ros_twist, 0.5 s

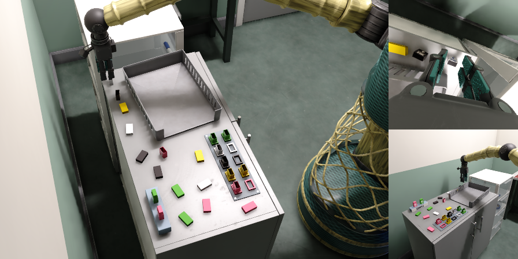R 836 -805 69, 1 -1 -100, -32 -95 1, 36. Base. Camera 1398 350 1264, -41 -47 -78, -77 64 2

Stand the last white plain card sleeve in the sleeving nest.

twist: {linear: {x: 0.001, y: 0.002, z: -0.002}, angular: {x: 0.00, y: 0.00, z: 0.00}}
gripper: {position: 0.036}
cmd_vel: {linear: {x: 0.000, y: 0.000}, angular: {z: 0.000}}
